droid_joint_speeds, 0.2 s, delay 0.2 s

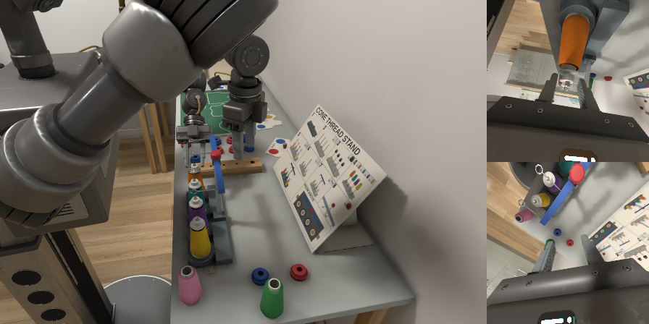R joints 133 19 -109 114 -70 36 46, 444 -129 329, 0 0 -100, 67 75 0, 51. L joints 94 49 -113 135 -28 5 69, 345 98 149, -15 -73 -66, 98 -20 0, 38. Torso joints 697. Base. Camera 291 -661 675, 22 79 -57, 96 -27 1

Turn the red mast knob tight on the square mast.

[0.00, 0.01, 0.00, 0.00, 0.00, -0.01, 0.00, 0.54, 0.00, -0.01, 0.00, 0.00, 0.00, 0.00, 0.01, 0.65, 0.002, 0.000, 0.000, 0.00]
